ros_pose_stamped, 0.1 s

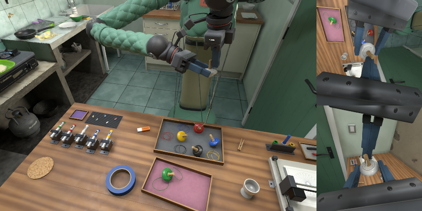R 823 -50 366, 38 91 -19, 91 -32 27, 48. L 823 -33 399, -6 14 -99, -93 35 11, 0. Camera 1385 -135 692, -74 -12 -67, -16 99 -1
right_pose: {position: {x: 0.8233, y: -0.0504, z: 0.3656}, orientation: {x: -0.577, y: -0.512, z: -0.572, w: 0.278}}
right_gripper: {position: 0.0484}
left_pose: {position: {x: 0.8233, y: -0.0325, z: 0.3989}, orientation: {x: -0.564, y: 0.822, z: 0.076, w: 0.014}}
left_gripper: {position: 0.0000}

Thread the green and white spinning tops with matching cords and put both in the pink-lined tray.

right_pose: {position: {x: 0.8236, y: -0.0501, z: 0.3654}, orientation: {x: -0.577, y: -0.512, z: -0.572, w: 0.278}}
right_gripper: {position: 0.0385}
left_pose: {position: {x: 0.8234, y: -0.0323, z: 0.3989}, orientation: {x: -0.564, y: 0.822, z: 0.076, w: 0.014}}
left_gripper: {position: 0.0034}
